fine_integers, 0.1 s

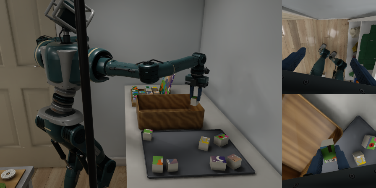R 316 -651 177, 0 -1 -100, 1 -100 1, 29. L 379 263 191, 0 0 -100, 42 -91 0, 110. Base. Camera -786 -1079 630, 76 54 -35, 58 -81 1
31642,-65150,17703,31267,230,-43,2897,37876,26276,19077,30650,6766,-76,11000,0,0,0

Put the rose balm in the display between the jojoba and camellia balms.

34260,-59870,17603,31285,-1957,6,2683,37883,26266,19078,30645,6764,-76,11000,-14,-17,-2
